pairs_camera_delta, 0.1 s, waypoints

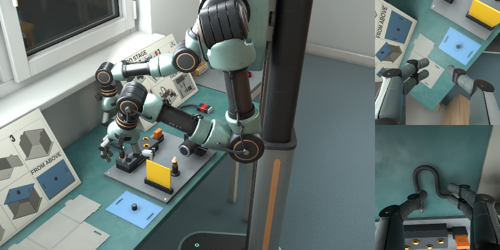R -291 7 1756, 6 86 51, 55 -46 70, 35, tips 0 -26 145, 12 26 147, -12 25 146. L -205 96 1277, -27 69 67, 95 28 10, 30, tips 0 24 145, 12 -22 147, -12 -23 147. Base. Camera 1744, 0 -84 -55

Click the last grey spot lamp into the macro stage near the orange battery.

R: position x=+0 y=+8 z=+5 rotation rx=+0.0 ry=-0.5 rz=-0.1 grip=-2 thumb thumb_x=+0 thumb_y=+2 thumb_z=+0 index index_x=+0 index_y=-2 index_z=+0 middle middle_x=+0 middle_y=-1 middle_z=+0 | L: position x=+0 y=+0 z=+0 rotation rx=+0.4 ry=-0.1 rz=+0.1 thumb thumb_x=+0 thumb_y=+0 thumb_z=-1 index index_x=+0 index_y=+0 index_z=-1 middle middle_x=+0 middle_y=+0 middle_z=+0 | base forward=+0 left=+0 turn_left=+0.0
